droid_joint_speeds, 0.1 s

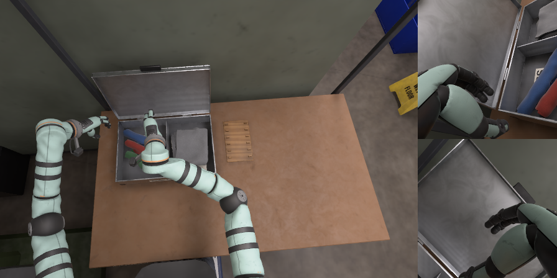R joints 80 17 -38 83 42 -97 80, 653 32 1103, 44 6 -90, 89 10 45, 70, tips 12 -2 105, 18 80 105, 3 81 105. L joints 72 41 -18 61 96 -97 6, 674 233 1044, 5 -3 -100, -75 66 -6, 38, tips 13 -14 104, 18 -65 105, 3 -64 105. Torso joints 236. Base. Camera 296 -136 1891, 34 -3 -94, -9 -100 0

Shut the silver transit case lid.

[-0.07, 0.28, -0.06, 0.25, -0.48, 0.64, -0.16, 0.13, 0.000, 0.000, 0.000, 0.000, 0.000, 0.000, 0.000, 0.000, 0.000, -0.16, 0.25, 0.09, 0.27, 0.07, -0.04, 0.23, 0.53, 0.000, 0.000, 0.000, 0.000, 0.000, 0.000, 0.000, 0.000, 0.000, 0.000, 0.000, 0.000, 0.00]
